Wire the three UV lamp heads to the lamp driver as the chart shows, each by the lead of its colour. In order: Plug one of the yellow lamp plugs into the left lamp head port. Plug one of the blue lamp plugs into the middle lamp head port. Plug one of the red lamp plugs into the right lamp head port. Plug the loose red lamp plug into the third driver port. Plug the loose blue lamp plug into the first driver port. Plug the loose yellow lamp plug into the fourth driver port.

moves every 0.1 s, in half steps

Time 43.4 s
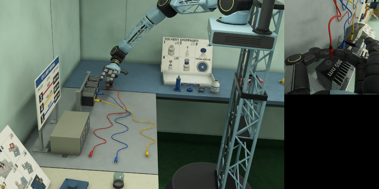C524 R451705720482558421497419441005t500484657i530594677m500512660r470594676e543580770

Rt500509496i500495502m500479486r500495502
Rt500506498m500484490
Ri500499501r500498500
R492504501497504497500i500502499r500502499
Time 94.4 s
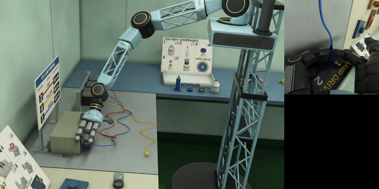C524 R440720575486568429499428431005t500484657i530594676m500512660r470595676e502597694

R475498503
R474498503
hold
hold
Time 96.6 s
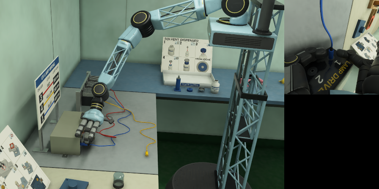C524 R441720576485569429499428431024t500475657i530620660m500522660r470622660e502596695

R563474522506486504500m500502500
R568464529510480509500i500503498r500504496
R566468523514474514500
R561478510517472517500
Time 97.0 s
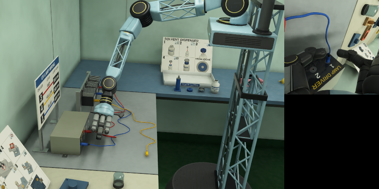C524 R455714581489573432516434426026t500474657i530625657m500523660r470622660e500583701

R555486499518470519500r500505496
R552490496518470519500
R552492496519470518500r500503497
R551492494519470518500
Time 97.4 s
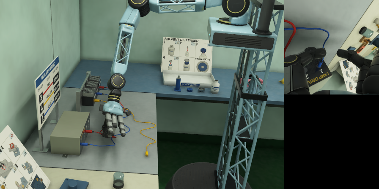C524 R466712580491580440541448425026t500474657i530624657m500523660r470625657e495567691

R550494492519470517500
R551496494518470515500
R552498496518468515500
R552500496518468515500
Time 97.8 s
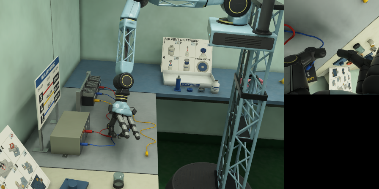C524 R477711579494586449563463431026t500474657i530624657m500523660r470625657e494553675

R551500494518468515500
R551502494517468513500
R549504495517466513500
R550504497517466513500
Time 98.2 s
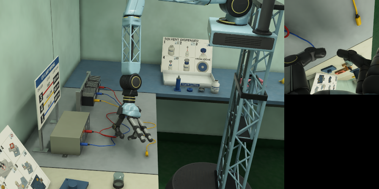C524 R487712578496591458581478445026t500474657i530624657m500523660r470625657e496543654

R552506496517466511500
R551508494516466509500
R550510497516466509500
R550510497516466509500
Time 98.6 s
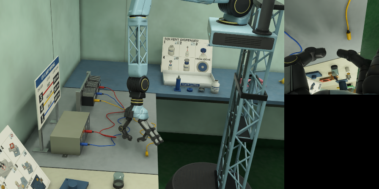C524 R498713578498595468593490466026t500474657i530624657m500523660r470625657e502537634

R551512494517466506500
R551514494517466506500
R550514497515466505500
R545514496512466504500
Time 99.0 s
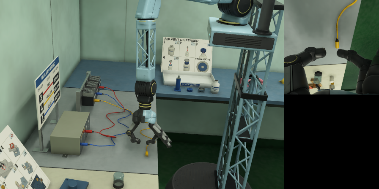C524 R509716576501597478599497490026t500474657i530624657m500523660r470625657e510535615

R535512498512474504500
R525508497510482503500
R514502497
hold
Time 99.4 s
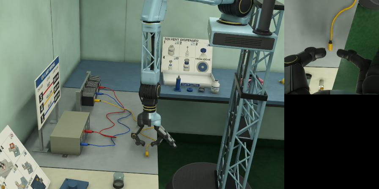C524 R513718576502599483600499501026t500474657i530624657m500523660r470625657e516535606

R499500503500500500500
hold
R501504497
R499516492
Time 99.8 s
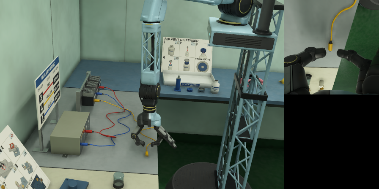C524 R513718576502599483600499501026t500474657i530624657m500523660r470625657e516536606

R498530488
R500542487500502500500
R499544492t500502500m500498500
R501538496t500505500m500495500
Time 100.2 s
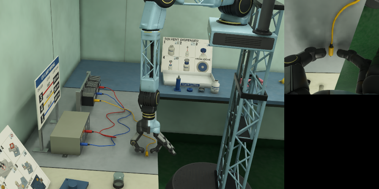C524 R513727573502599483600498500024t500475657i530624657m500522660r470625657e516544604

R500526500
R501514502m500495500
Rt500502501m500496501
Rt500502501m500496501
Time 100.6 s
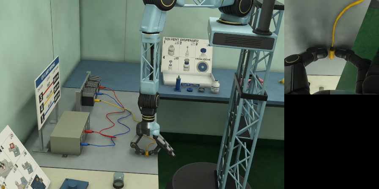C524 R512729573501599483600499500015t500479657i530624657m500517659r470625657e516547603

Rt500502501m500496501
Rt500503501m500496501
Rt500503501m500496501
Rt500504501m500501501
